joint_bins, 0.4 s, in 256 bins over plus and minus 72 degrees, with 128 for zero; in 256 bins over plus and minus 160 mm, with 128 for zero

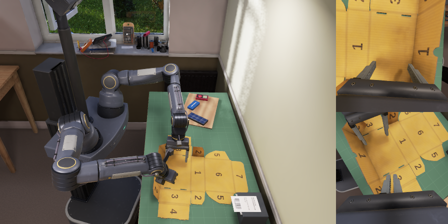R joints 57 61 69 97 -63 57 -50, 521 -227 104, 19 41 -89, 97 -23 10, 7. L joints 11 77 52 85 -75 59 -14, 512 -43 41, 4 -25 -97, -98 -18 0, 90. Torso joints 564. Base. Camera 688 -942 1078, -19 76 -62, 96 26 2

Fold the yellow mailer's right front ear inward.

158 111 131 157 119 108 148 20 128 133 124 126 125 123 128 208 128 128 128 128
